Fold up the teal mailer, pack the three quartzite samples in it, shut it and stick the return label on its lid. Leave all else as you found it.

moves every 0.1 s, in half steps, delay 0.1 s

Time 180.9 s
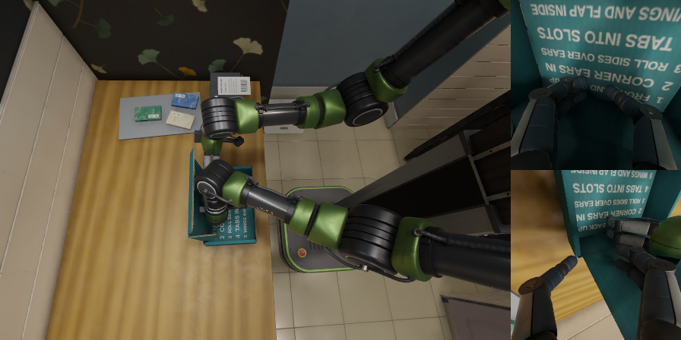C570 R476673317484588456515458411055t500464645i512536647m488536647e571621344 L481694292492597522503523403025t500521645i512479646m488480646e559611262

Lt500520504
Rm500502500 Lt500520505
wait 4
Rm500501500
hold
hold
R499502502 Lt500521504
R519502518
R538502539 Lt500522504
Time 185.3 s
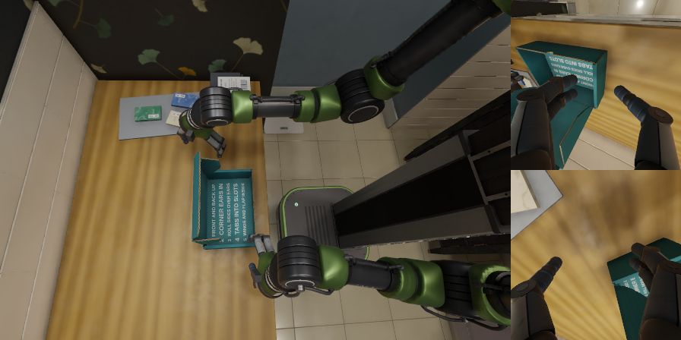C570 R469678337503600497597497478104t500439645i512560647m488560647e570621347 L511669250473588539494539408057t500537645i512464646m488464646e612626240

R487506494512470504500 L528494389507502503500t500505500i500495500m500495500
R494502498 L530492387507502503500
L530492387509502505500t500505500i500495500m500495500
L530492387509502505500m500496500
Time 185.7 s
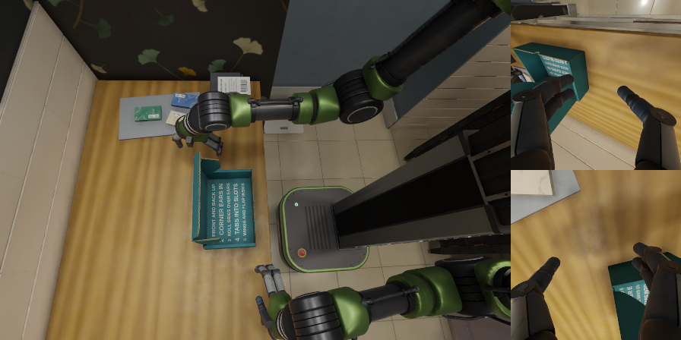C570 R467679337501600501599499487107t500437645i512561647m488562647e570621346 L515668233472585544492544410065t500542645i512459646m488460646e616626242

L530494390509502505500t500505500i500495500m500495500
L529494395507502503500
L521496427
L512498460
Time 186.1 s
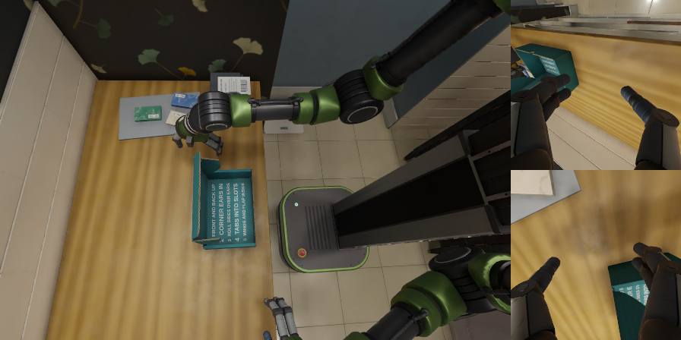C570 R467679337501600501599499487107t500437645i512561647m488562647e570621346 L520667215470582549490548413075t500547645i512455646m488455646e613626244

hold
hold
hold
L502498501500500500500
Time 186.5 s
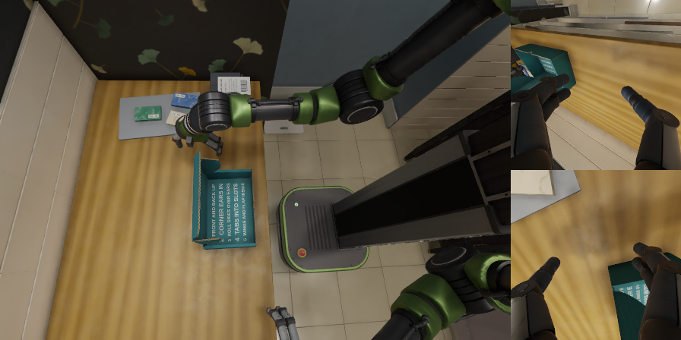C570 R467679337501600501599499487107t500437645i512561647m488562647e570621346 L520667214470582549490548413075t500547645i512455646m488455646e613626244

hold
R503498500
R506496502
hold
R506498502
hold
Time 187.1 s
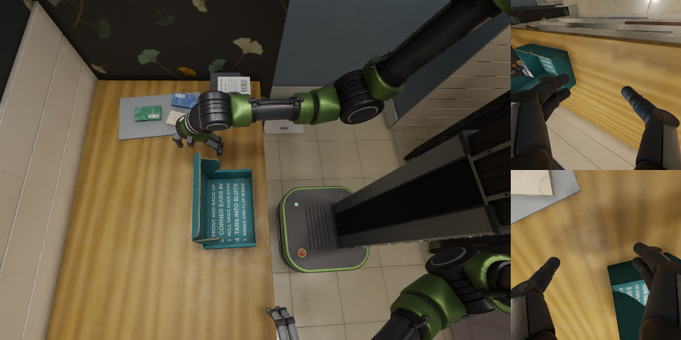C570 R468678337501600501599499487107t500437645i512561647m488562647e571621346 L520667214470582549490548413075t500547645i512455646m488455646e613626244

hold
hold
hold
B502494500
B507482500
